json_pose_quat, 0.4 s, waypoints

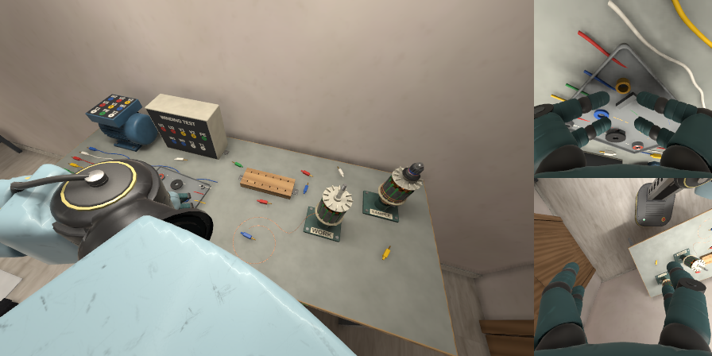R 271 -387 590, 0 0 -100, 0 100 0, 112, tips 19 -66 131, 19 66 131, -19 66 131, -19 -66 131. L 121 498 20, 11 22 -97, -90 44 0, 28, tips 19 22 109, 19 -22 109, -19 -22 109, -19 22 109. Base. Head 42 54. Camera 104 49 646, 44 39 -81, 67 -74 0
{"right": {"position": [0.271, -0.387, 0.590], "rotation": [0.000, 0.001, -1.000, -0.001], "gripper": 0.112, "thumb": [0.019, -0.066, 0.131], "index": [0.019, 0.066, 0.131], "middle": [-0.019, 0.066, 0.131], "ring": [-0.019, -0.066, 0.131]}, "left": {"position": [0.121, 0.498, 0.020], "rotation": [0.105, -0.525, 0.842, 0.067], "gripper": 0.028, "thumb": [0.019, 0.022, 0.109], "index": [0.019, -0.022, 0.109], "middle": [-0.019, -0.022, 0.109], "ring": [-0.019, 0.022, 0.109]}, "base": [0.000, 0.000, 0.000], "head": [0.735, 0.943]}

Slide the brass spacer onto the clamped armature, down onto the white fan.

{"right": {"rotation": [0.001, 0.001, -1.000, -0.001]}, "left": {"position": [0.121, 0.499, 0.001], "rotation": [0.105, -0.526, 0.841, 0.067], "gripper": 0.029, "thumb": [0.019, 0.023, 0.109]}, "head": [0.733, 0.942]}
